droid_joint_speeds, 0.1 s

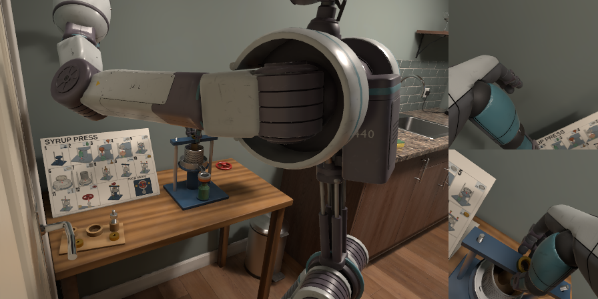R joints 49 50 -42 124 28 -96 67, 622 -256 263, 1 -1 -100, 94 -34 1, 34, tips 21 28 154, 29 87 157, 6 77 149. L joints 91 12 -34 73 43 -100 15, 861 47 617, 0 0 -100, -94 33 1, 119, tips 21 14 152, 30 -130 154, 6 -130 154. Torso joints 547. Base. Camera -184 685 705, 52 -77 -37, -80 -59 8

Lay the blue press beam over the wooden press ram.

[0.00, 0.01, 0.00, 0.05, -0.01, -0.03, 0.02, 0.37, 0.008, -0.087, -0.018, -0.017, 0.060, -0.017, 0.002, 0.010, -0.085, -0.02, 0.03, 0.02, 0.09, 0.01, -0.04, 0.03, 0.00, 0.000, 0.000, 0.000, 0.000, 0.000, 0.000, 0.000, 0.000, 0.000, 0.000, 0.003, -0.002, 0.00]
